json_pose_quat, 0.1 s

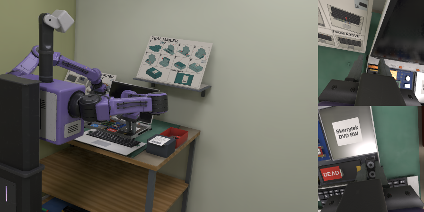R 494 -214 872, 26 0 -97, 1 -100 0, 23. L 670 120 952, 50 -1 -86, 1 -100 1, 41. Base. Camera -1002 -1055 1486, 88 40 -26, 44 -89 10
{"right": {"position": [0.494, -0.214, 0.872], "rotation": [0.000, 0.991, 0.005, 0.132], "gripper": 0.023}, "left": {"position": [0.670, 0.120, 0.952], "rotation": [0.005, 0.965, 0.004, 0.262], "gripper": 0.041}, "base": [0.000, 0.000, 0.000]}

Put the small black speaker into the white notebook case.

{"right": {"position": [0.495, -0.213, 0.859], "rotation": [-0.001, 0.991, 0.005, 0.135], "gripper": 0.000}, "left": {"rotation": [0.004, 0.965, 0.004, 0.262]}, "base": [0.000, 0.000, 0.001]}
